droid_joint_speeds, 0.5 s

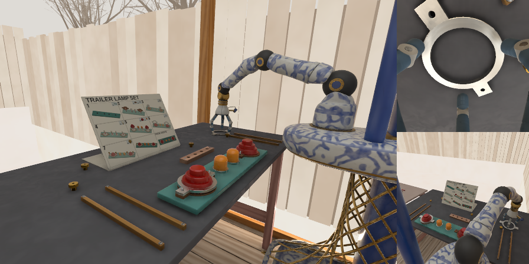R joints 10 66 -15 58 17 57 -136, 646 -178 33, 0 0 -100, -36 93 0, 100, tips 0 -58 147, 50 29 147, -50 29 146. Torso joints 584. Base. Camera 55 1001 319, 53 -82 -23, -83 -55 3

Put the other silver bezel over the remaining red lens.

[0.01, 0.06, 0.01, -0.04, 0.00, -0.01, 0.01, 0.30, 0.000, 0.000, 0.000, 0.000, 0.000, 0.000, 0.000, 0.000, 0.000, 0.000, 0.000, 0.000, 0.000]
